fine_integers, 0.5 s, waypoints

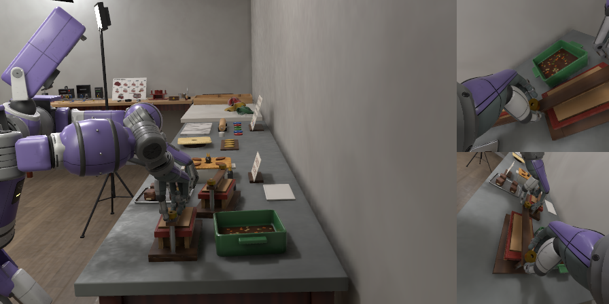R 532 -255 123, 0 0 -100, 41 91 0, 32, tips 15 24 124, 23 70 125, 6 70 126, -10 40 66. L 532 -49 123, 0 0 -100, -100 -9 0, 32, tips 15 -24 124, 24 -70 126, 6 -70 125, -10 -40 65. Base. Camera 678 -1327 490, 0 98 -20, 100 0 -3
53154,-25478,12306,-6544,-30695,-49,3170,1541,2355,12415,2344,7009,12527,608,7042,12551,-995,3995,6585,53169,-4940,12266,23162,-21154,-21,3182,1460,-2359,12447,2364,-7036,12570,604,-7046,12545,-961,-4020,6547,0,0,0

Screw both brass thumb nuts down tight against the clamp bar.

53158,-25473,12311,-6540,-30702,-47,789,1576,3378,12291,2348,6296,12486,605,6261,12406,-995,3996,6386,53177,-4928,12271,23166,-21150,-13,631,1570,-3627,12209,2321,-6060,12376,604,-6241,12329,-961,-4020,6347,85,-1,0
